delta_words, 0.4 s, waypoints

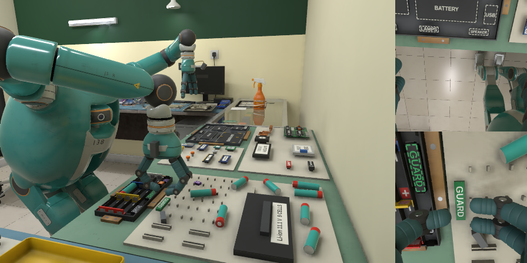R -83 288 591, -1 100 0, 96 1 -29, 19, tips 0 -19 130, 12 17 130, -12 17 130. L -42 123 1237, 0 100 0, -29 0 -96, 126, tips 0 75 145, 12 -74 147, -12 -74 147. Base. Camera 327, 0 24 97, 100 2 0

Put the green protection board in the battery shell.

R left 1 down 29 near 1 cw 1t500499500i500500500m500500500
